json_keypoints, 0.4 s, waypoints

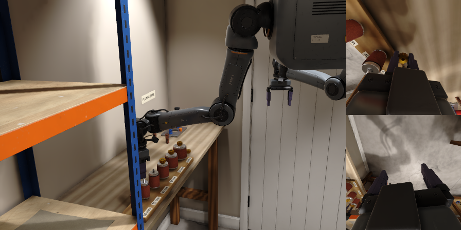R 535 8 255, 0 0 -100, 0 -100 0, 94. L 92 657 63, 0 0 -100, 79 61 0, 27. Base. Camera -1108 375 668, 96 11 -27, 10 -99 -4
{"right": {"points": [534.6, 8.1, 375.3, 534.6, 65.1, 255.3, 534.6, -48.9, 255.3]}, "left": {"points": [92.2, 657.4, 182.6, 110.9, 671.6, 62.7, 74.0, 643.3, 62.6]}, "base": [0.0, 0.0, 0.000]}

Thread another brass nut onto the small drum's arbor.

{"right": {"points": [534.6, 8.1, 375.6, 534.6, 65.2, 255.6, 534.6, -48.8, 255.6]}, "left": {"points": [65.0, 648.8, 206.1, 66.2, 666.0, 86.1, 63.5, 631.5, 86.1]}}
